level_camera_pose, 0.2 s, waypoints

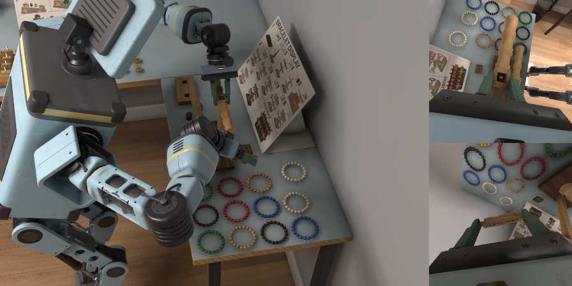R 89 1246 1082, 58 77 25, -72 34 60, 89. L 39 1261 1334, 10 84 -54, -98 0 -18, 30. Base. Camera 1481, 1 74 67, 100 -1 0
R522811520558577525428534560089 L510815584510584446402500482030 B500500500

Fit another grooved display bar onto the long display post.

R522811521558577525428534560080 L510818584510584446402500482018
